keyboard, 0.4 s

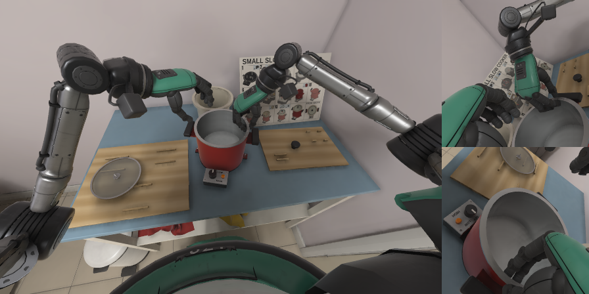R 93 346 362, 20 98 0, -98 20 3, 5, tips 16 36 124, 24 56 126, 7 56 125, -10 43 56, -22 41 51. L -56 241 314, 28 93 24, -73 37 -57, 51, tips 15 -14 125, 21 -80 125, 4 -80 125, -12 -80 122, -27 -82 110. Base. Head -9 48. Camera 514, 1 79 62, 100 -1 0

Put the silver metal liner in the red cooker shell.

R> d1 r9 w1 z8 thumb -1 -10 1 index 1 8 1 middle 0 8 1 ring 0 -1 1 L> a13 f32 w78 i2 l2 z10 index 0 -1 0 ring 0 -1 0 little 0 -3 0
